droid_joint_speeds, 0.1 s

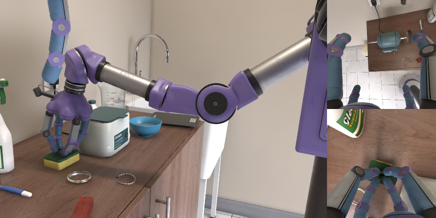R joints 46 -16 59 133 112 -89, 766 -67 57, 23 7 -97, -46 -87 -17, 21, tips 0 -20 180, 21 0 180, 0 21 181, -20 0 181. L joints 21 120 133 -105 83 -28, 471 415 425, 49 18 -85, 64 -74 21, 195, tips 0 110 179, 110 0 179, 0 -110 179, -110 0 179. Camera 95 673 442, 40 -88 -26, -90 -43 5

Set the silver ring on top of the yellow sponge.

[0.01, 0.00, 0.02, -0.03, 0.05, -0.02, 0.83, 0.000, -0.071, -0.005, 0.069, 0.000, -0.005, 0.000, 0.066, -0.004, -0.071, 0.000, -0.004, 0.00, 0.00, 0.00, 0.00, -0.01, 0.00, 0.00, 0.000, 0.000, 0.000, 0.000, 0.000, 0.000, 0.000, 0.000, 0.000, 0.000, 0.000, 0.000]
